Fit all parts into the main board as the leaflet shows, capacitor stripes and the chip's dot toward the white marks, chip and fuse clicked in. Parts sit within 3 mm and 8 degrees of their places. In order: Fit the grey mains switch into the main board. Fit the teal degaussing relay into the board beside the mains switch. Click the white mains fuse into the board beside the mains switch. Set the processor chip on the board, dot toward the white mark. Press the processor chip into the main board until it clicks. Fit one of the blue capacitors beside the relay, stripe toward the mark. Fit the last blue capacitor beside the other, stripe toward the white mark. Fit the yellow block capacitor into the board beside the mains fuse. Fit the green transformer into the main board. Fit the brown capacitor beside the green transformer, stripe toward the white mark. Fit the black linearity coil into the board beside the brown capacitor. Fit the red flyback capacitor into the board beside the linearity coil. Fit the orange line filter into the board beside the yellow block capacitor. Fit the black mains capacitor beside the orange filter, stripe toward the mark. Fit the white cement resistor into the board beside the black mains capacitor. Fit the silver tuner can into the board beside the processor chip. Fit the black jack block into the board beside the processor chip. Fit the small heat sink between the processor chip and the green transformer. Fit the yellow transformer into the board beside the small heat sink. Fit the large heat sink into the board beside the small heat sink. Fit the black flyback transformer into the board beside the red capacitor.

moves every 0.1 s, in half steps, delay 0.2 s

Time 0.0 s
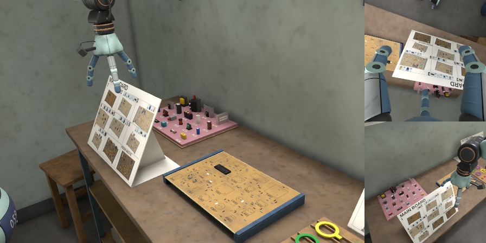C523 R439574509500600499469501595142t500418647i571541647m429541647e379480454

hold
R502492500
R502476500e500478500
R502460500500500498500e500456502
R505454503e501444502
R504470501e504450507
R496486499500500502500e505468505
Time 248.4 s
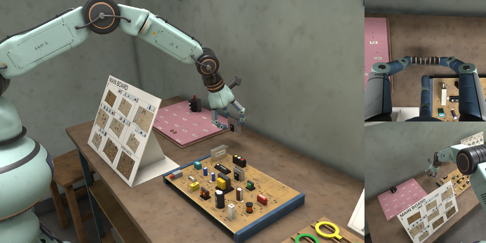C523 R531628529528594519508517402054t500461647i532521647m475514645e441522503

R517500390i497495499m498502500
R517500390t500506499i494493498m502499499
R517500390t500507499i491492497m505497499
R517502390499500497500t500509499i490491497m506496499
R516504392t500508498i491491497m504498499
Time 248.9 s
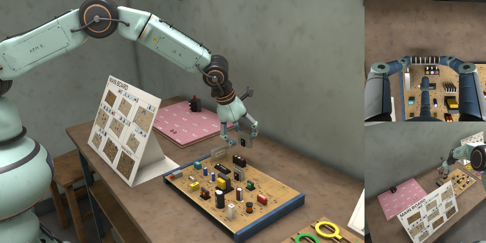C523 R535628499528594519508517402057t500461646i533520647m473516645e443522487

R517510399t500506499i494492498m499500500
R514524413t500504499i497493499m496502501
R511532438500498500500t500503499i498494499m495503501
R505534469i499495499m495503501
R502528492t500503500
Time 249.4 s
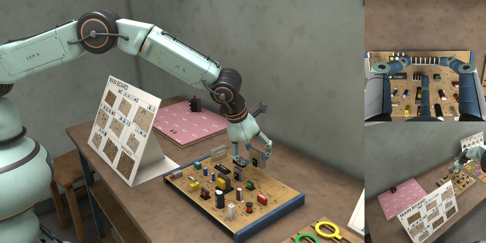C523 R540631472528594519508517402055t500461647i532520646m475515645e446529472

R500516500t500505499i495494499m501500500
Rt500509498i490491497m506497498
Rm507496498
Rm504497499
Rt500507499i494491498m500500501
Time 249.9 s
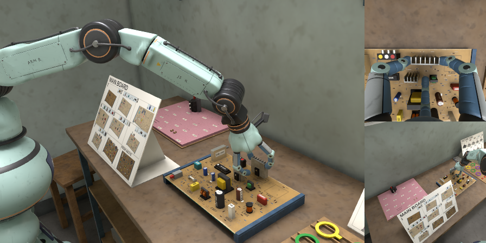C523 R540636470528594519509517402055t500461647i532520646m475515645e447535470

Rt500505499i497492499m496502501
Rt500504499i498494499m495503501
Rt500503499i499495499m495503501
hold
R503504499500496500500t500506499i494493499m501499500
R504506500498494499500t500509498i490491497m506497498
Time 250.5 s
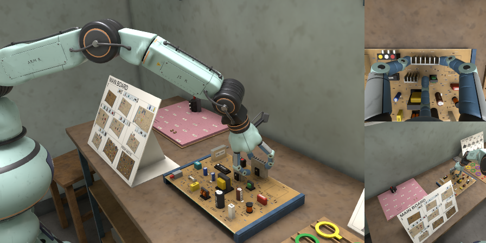C523 R540636470528594519509517402057t500461646i533520646m473516645e447535470

R503508499m506496498
R502508501501498498500
R500506500t500507499i493491498m501500500
R500506500500500500500t500506499i496492499m498501501
R500506500t500505499i497493499m496502501
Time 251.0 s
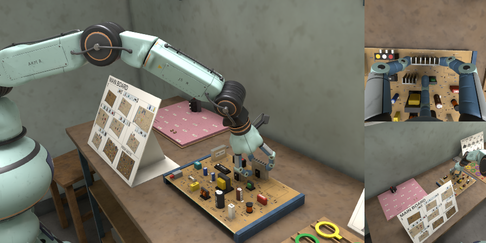C523 R541638470528594519512516402053t500461646i532520646m477513644e447537470

R500506500t500504499i498494499m495503501
Rt500503499i498495499m496503501
R500502500t500504500i497494499m498501501
Rt500507499i493492498m503498500
Rt500509498i490490497m506496498
